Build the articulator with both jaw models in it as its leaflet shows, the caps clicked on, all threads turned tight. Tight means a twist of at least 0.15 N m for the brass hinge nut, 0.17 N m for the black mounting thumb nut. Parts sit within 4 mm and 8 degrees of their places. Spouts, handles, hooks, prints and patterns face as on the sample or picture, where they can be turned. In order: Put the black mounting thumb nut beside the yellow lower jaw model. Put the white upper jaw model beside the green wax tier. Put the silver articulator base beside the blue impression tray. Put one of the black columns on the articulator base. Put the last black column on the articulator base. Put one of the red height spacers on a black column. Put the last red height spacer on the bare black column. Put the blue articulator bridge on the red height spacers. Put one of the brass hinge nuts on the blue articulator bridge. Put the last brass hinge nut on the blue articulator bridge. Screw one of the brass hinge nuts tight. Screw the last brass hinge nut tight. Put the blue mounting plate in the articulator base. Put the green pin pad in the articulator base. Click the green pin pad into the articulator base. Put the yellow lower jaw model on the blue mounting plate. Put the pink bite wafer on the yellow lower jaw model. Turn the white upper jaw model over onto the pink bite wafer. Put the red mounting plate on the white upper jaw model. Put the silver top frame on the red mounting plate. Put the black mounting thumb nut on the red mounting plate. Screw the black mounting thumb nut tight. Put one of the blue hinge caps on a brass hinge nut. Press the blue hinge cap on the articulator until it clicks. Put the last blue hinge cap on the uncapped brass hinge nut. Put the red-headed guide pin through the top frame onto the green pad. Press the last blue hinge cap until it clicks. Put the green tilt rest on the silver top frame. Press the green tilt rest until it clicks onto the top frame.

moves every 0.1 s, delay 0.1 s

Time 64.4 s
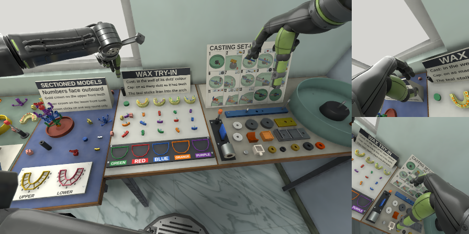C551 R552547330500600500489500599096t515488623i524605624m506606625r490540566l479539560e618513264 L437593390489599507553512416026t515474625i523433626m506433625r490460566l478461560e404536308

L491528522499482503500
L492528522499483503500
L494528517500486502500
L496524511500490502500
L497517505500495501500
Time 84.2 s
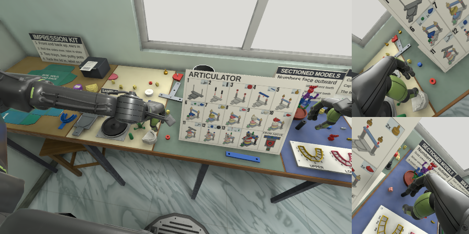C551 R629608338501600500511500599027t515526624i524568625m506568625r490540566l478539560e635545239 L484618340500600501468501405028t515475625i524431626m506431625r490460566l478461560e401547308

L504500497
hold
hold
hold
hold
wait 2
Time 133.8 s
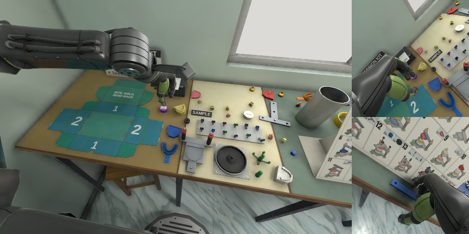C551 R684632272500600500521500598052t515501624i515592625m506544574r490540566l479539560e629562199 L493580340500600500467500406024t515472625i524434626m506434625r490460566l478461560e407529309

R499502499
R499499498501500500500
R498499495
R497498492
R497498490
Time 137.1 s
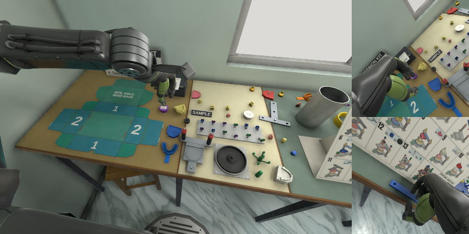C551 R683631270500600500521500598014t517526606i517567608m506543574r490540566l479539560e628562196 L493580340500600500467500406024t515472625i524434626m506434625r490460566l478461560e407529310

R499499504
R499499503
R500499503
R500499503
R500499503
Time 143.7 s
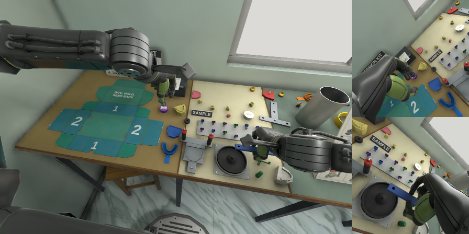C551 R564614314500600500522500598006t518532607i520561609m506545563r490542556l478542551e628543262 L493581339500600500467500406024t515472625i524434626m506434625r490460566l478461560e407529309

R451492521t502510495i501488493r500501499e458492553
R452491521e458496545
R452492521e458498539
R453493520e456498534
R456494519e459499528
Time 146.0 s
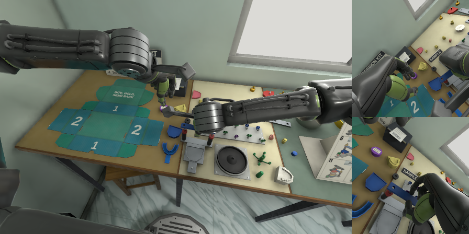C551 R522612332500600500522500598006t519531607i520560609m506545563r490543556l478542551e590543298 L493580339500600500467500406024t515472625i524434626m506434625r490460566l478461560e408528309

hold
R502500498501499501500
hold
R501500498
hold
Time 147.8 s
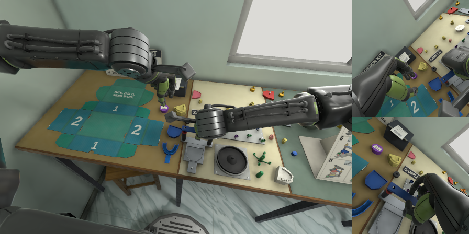C551 R523617332499600501520499598006t519531607i520560608m506545563r490543556l478542551e591546298 L493580339500600500467500406024t515472625i524434626m506434625r490460566l478461560e408528309

R500504499
R500504499
R501499499
hold
R501498499
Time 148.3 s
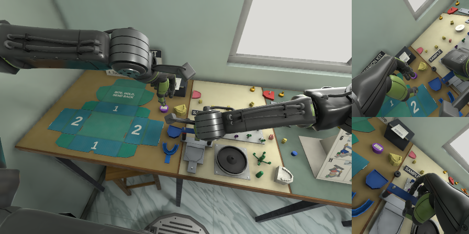C551 R523618332499600501520499598006t520531607i520560608m506545563r490543556l478542551e591547298 L493580339500600500467500406024t515472625i524434626m506434625r490460566l478461560e408528309

hold
hold
hold
R500497499
R500494499
R501491499
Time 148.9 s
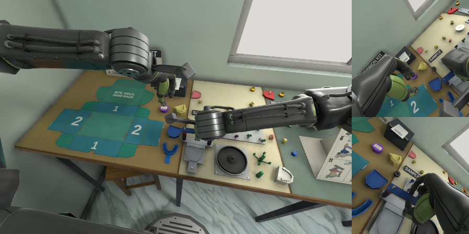C551 R523617332499600501520499598006t520531607i520560608m506545563r490543556l478542551e591547298 L493580339500600500467500406024t515472625i524434626m506434625r490460566l478461560e408528309

R501490499
R500491498
R500493498
hold
hold
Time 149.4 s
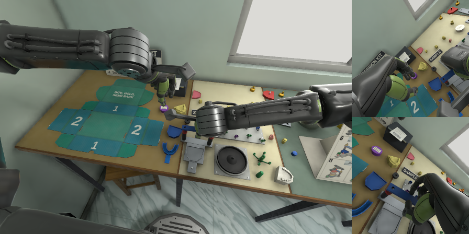C551 R523614332499600501520499598006t520531607i520560608m506545563r490543556l478542551e592545298 L493580339500600500467500406024t515472625i524434626m506434625r490460566l478461560e408528309

hold
R501498500501501501500
R501497499501501503500
R501497499501500504500
R501497499501500505500
R501499499501501504500
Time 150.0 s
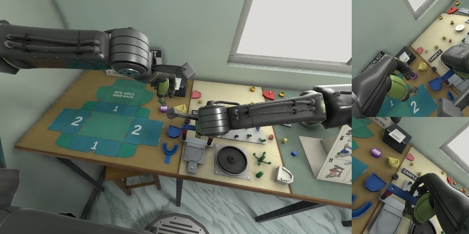C551 R523613332495600503521498598006t520531607i520560608m506545563r490543556l478542551e594546296 L493580339500600500467500406024t515472625i524434626m506434625r490460566l478461560e408528309

hold
hold
hold
R500500498
R500501497
R500502497501499501500
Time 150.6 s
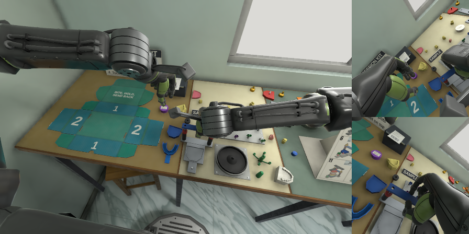C551 R523613332492600503522498598006t520531607i520560608m506545563r490543556l478542551e595546296 L493580339500600500467500406024t515472625i524434626m506434625r490460566l478461560e408528309

R500503498
R501504499500500500500
R501504500
R500504500
R500504499
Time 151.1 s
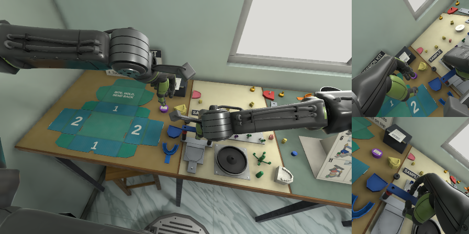C551 R523616332492600504521498598006t520531607i520560608m506545563r490543556l478542551e595548296 L493580339500600500467500406024t515472625i524434626m506434625r490460566l478461560e408528309

R500504498
R501504498
R501504499
R500504499e499499501
R500502499
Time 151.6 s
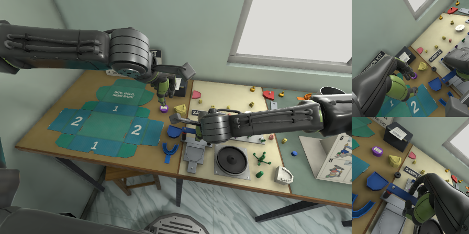C551 R523619332492600504521498598006t520531607i520560608m506545563r490543556l478542551e594549296 L493580339500600500467500406024t515472625i524434626m506434625r490460566l478461560e408528309

hold
hold
Rt501505498i500494497
Rt500500499i500499500
Rt500498500i500502500
Rt500495500i500504500
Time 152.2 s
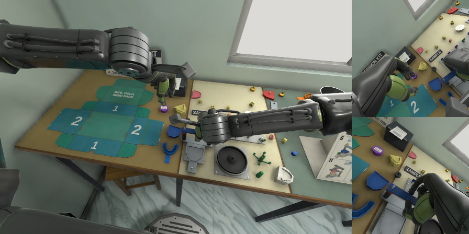C551 R523619332492600504521498598007t520531607i520561609m506545563r490543556l478542551e594549296 L493580339500600500467500406024t515472625i524434626m506434625r490460566l478461560e408528309

Rt500495501i500505499
Rt500497500
Rt499500500i499503500m500499505r500498504l500499501
Rt498501499i498501500m500498507r500499503l501498505
R500497499m500498507r500498507l500499504
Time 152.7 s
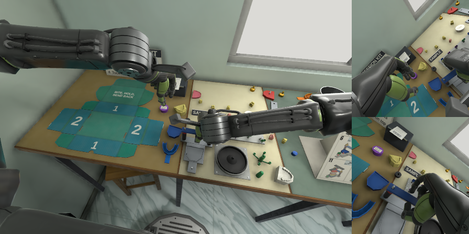C551 R523619332492600504521498598014t519527607i519567608m506544565r490542557l478541552e594549296 L493580339500600500467500406024t515472625i524434626m506434625r490460566l478461560e408528309

R500493499m500500506r500499504l500499503
R503486498i499500500m500500505l500500502
R508480498500499500500r500500502
R518479498500498500500r500500502l501500502
R531482498500496499500r500500502
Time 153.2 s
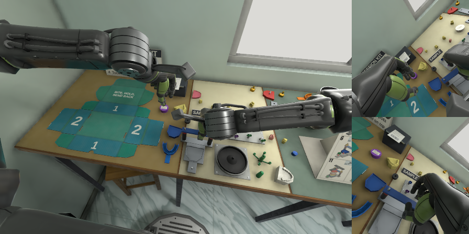C551 R527612332492600504520498598013t518527606i517567608m506543574r490540563l478540557e599545293 L493580339500600500467500406024t515472625i524434626m506434625r490460566l478461560e408528309

R541486497499495498500r500500502l500500502e536486472
R547488496499494498500r500500502e541487464
R548489496500494499500e540491459
R546491497500494499500e534494459
R537492497499495499500l501499501
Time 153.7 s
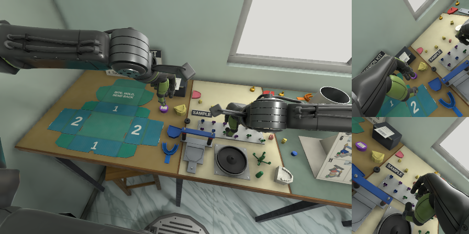C551 R548606331494600502510498599013t518527606i517567608m506543574r490540566l478540559e616540279 L493580339500600500467500406024t515472625i524434626m506434625r490460566l478461560e407528309

R526494498499497499500
R514496499500498499500
hold
R500499499
hold
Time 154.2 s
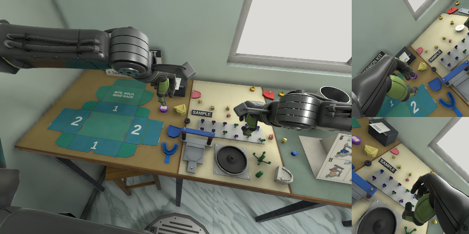C551 R558604331495600501505499600013t518527606i517567608m506543574r490540566l479539560e624539267 L493580339500600500467500406024t515472625i524434626m506434625r490460566l478461560e407528309

hold
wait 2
R498499500
hold
R499499499
hold
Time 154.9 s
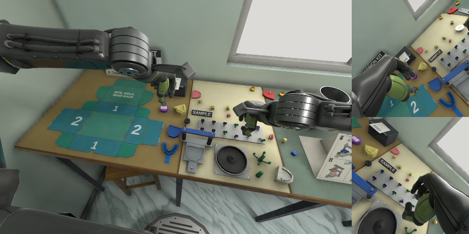C551 R558604331495600501505499600013t518527606i517567608m506543574r490540566l479539560e624539267 L493580339500600500467500406024t515472625i524434626m506434625r490460566l478461560e407528309

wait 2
Rt500498504i500504505m500500504
Rt500488514i498516515m499504521
Rt500474518i501530517m498525543
Rt500466512i503533509m500549544
Rt498472504i506521501m501558529
Rt497485499i506509499m502537509
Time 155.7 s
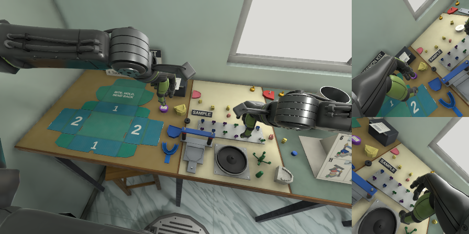C551 R558604331495600501505499600075t518498624i518600625m505576621r490540566l479539560e624539267 L493580339500600500467500406024t515472625i524434626m506434625r490460566l478461560e407528309

Rt498494499m501520501
Ri502501500
hold
B500500501
B501500508
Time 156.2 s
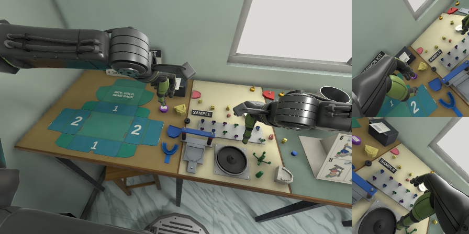C551 R558604331495600501505499600096t515488623i523606624m506606625r490540566l479539560e624539267 L493580339500600500467500406024t515472625i524434626m506434625r490460566l478461560e407528309

B502499520
B504498535
B506497548
B508497559
B508497566
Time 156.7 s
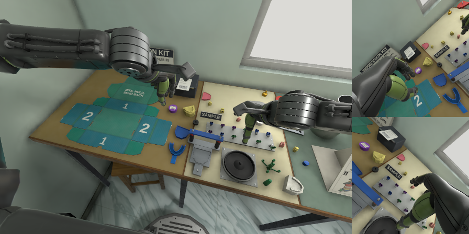C551 R558604331495600502505499600096t516488623i523606624m506606625r490540566l479539560e624539268 L493580339500600500467500406024t515472625i524434626m506434625r490460566l478461560e407528309

B508497571
B508496572
B509496570
B508497565
B507497558
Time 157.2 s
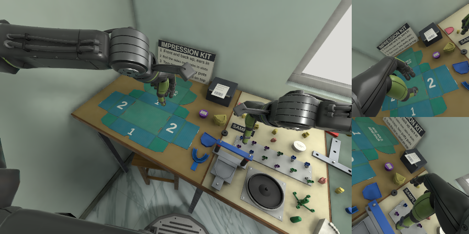C551 R558604331495600501505499600096t516488623i523606624m506606625r490540566l479539560e623539271 L493580339500600500467500406024t515472625i524434626m506434625r490460566l478461560e406528307

B506498547
B504498534
B502499519
hold
hold
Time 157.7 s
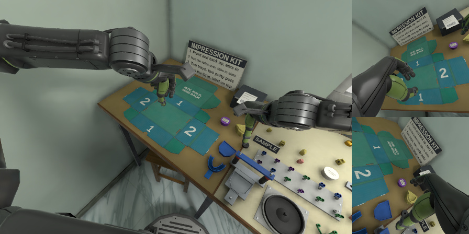C551 R558604330495600501505499600096t516488623i523606624m506606625r490540566l479539560e624539267 L493580339500600500467500406024t515472625i524434626m506434625r490460566l478461560e407528308

hold
hold
hold
hold
hold
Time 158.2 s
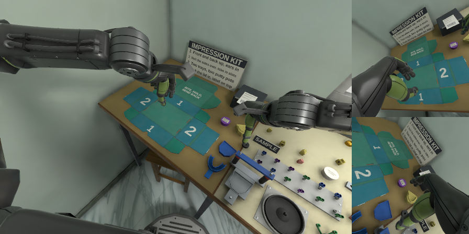C551 R558604331495600501505499600096t516488623i523606624m506606625r490540566l479539560e624539267 L493580339500600500467500406024t515472625i524434626m506434625r490460566l478461560e407528309

R507500499500502500500
R516500499500505500500t499510501i500495501m500494500
R528502499500509500500t499516501i500489501m500488500
R539503499500512499500t500515501i500487501m500488500
R546504498499515499500t500512500i500489500m500488500
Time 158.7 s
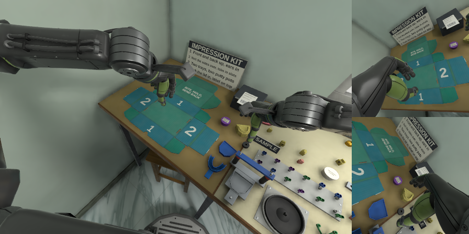C551 R567605331495600502515499599083t515499624i523597626m506598625r490540566l479539560e628541260 L493580339500600500467500406024t515472625i524434626m506434625r490460566l478461560e407528309

R549504498499516500500t500513500i500489500m500488500e509502477
R550504499500516500500t500514500i500489500m500488500
R549504499500516499500t500514500i500489500m500488500
R549504499499516499500i500489500m500488500
R549504499499516499500t500502500i500490500m500495500
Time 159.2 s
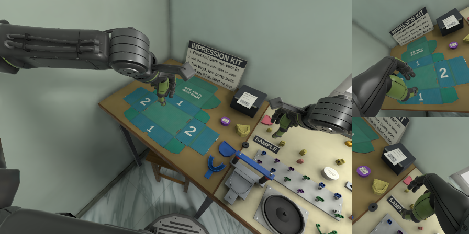C551 R594608331496600502544500590046t515519624i523580626m506580626r490540566l479539560e633543248 L493580339500600500467500406024t515472625i524434626m506434625r490460566l478461560e407528309

R550505499500516499500t500501500i500494500m500495500
R549504499500516499500i500499500m500498500e502500490
R549504499499516499500t501508499i500497499m500495499r500500499l500500499
R549503499500515499500t500503499m500498499r499500500
R549504499500516499500t501509498i500493499m500495499r500500498l500501498
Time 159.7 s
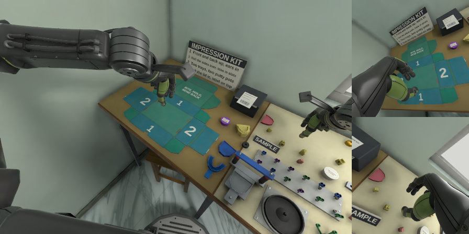C551 R619611331497600501567501575036t515522624i523573626m506573625r490540566l479539560e634544243 L493580339500600500467500406024t515472625i524434626m506434625r490460566l478461560e407528309

R549504499499516499500t499497501i500501501m500500501r500500501l500500501
R549503500499516499500m500501501r500500501l500500501
R548503500500516498500e498499508
R546503499500515498500t500498500e498499509
R542502499500513499500e497499513
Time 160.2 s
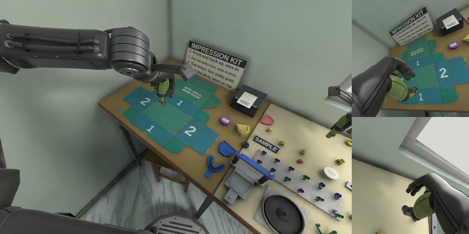C551 R647614331499600501586501551034t515523625i523571626m506571626r490540566l478539560e634545243 L493580339500600500467500406024t515472625i524434626m506434625r490460566l478461560e407528309

R531502499500510499500e498502511
R518500499500506499500e498501509
R508499499500503499500e499501505
Re499500503
hold
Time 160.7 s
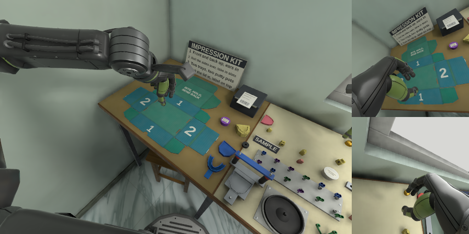C551 R663615331500600500593500537035t515522624i523572626m506572626r490540566l478539560e633545247 L493580339500600500467500406024t515472625i524434626m506434625r490460566l478461560e407528309

R498498499
R500499499
R505500499500502500500
R512500499500505500500
R523501499500508500500
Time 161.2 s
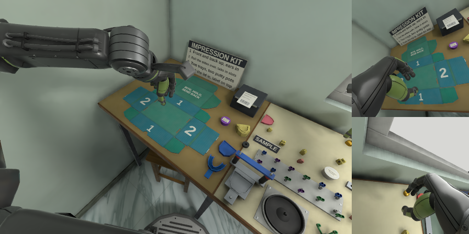C551 R665615331500600500594500534035t515522624i523572626m506572626r490540566l478539560e633545249 L493580339500600500467500406024t515472625i524434626m506434625r490460566l478461560e407528309

R530504499500510500500
R526508499500509499500
R518510499500506499500
R509509499500503500500
R502507498
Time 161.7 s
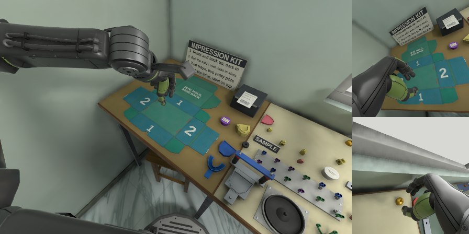C551 R677619331500600500598500521035t515522624i523572626m506572626r490540566l478539560e630547255 L493580339500600500467500406024t515472625i524434626m506434625r490460566l478461560e407528309

R499502499
hold
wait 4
R498498499
hold
hold
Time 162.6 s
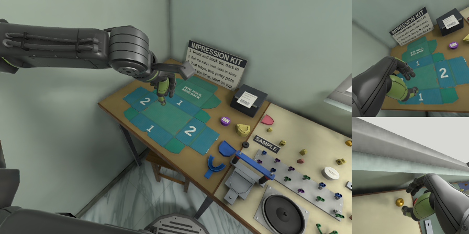C551 R678621331500600500598500521035t515522624i523572626m506572626r490540566l478539560e630549256 L493580339500600500467500406024t515472625i524434626m506434625r490460566l478461560e407528309

R499502499500501499500
R499508500
R498515500
R498518500
R499517499
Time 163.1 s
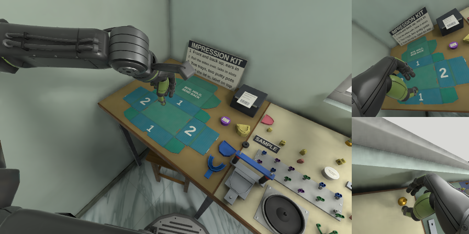C551 R678626331501600500598499520035t515522624i523572626m506572626r490540566l478539560e630550257 L493580339500600500467500406024t515472625i524434626m506434625r490460566l478461560e407528309

R498513499
R499508499
R499503499
R498500499
Rt500505500i501493500m500495500
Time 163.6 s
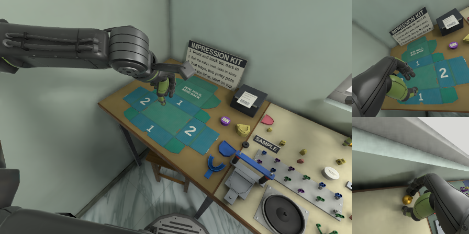C551 R678632331501600500598499520035t515522624i523572626m506572626r490540566l478539560e629553259 L493580339500600500467500406024t515472625i524434626m506434625r490460566l478461560e407528309

hold
Rt500505500m500494500
Rt500504500i500492499m500494500
Rt500504500i499492499m500494500
Rt500504500m500494500
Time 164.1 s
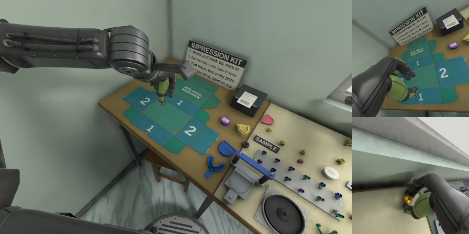C551 R678632331501600500598499520021t515528624i524563626m506564626r490540566l478539560e629554259 L493580339500600500467500406024t515472625i524434626m506434625r490460566l478461560e407528309

Rt500499500i499500500m500494500
Rt500503499i499497499m500498499
Rt501508498i499495499m500497498r500500498l501500498
Rt501514496i499494498m500497497r500500497
Rm500496498l501500497
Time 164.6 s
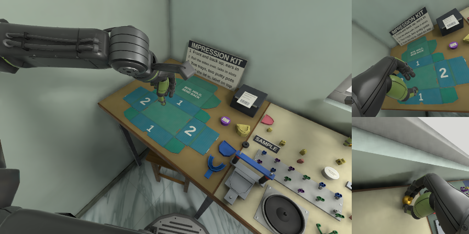C551 R677632331501600500598499520018t515528624i523561626m506561625r490540565l479539559e629554259 L493580339500600500467500406024t515472625i524434626m506434625r490460566l478461560e407528309

Rt501513497i499493498m500495498r500500497l501500497
Rr500500497
Rt501511497l501500498
Rr500500497l500500498
R499499499 L498499500
R499494499t502512497r500501497l500500498 L494501504
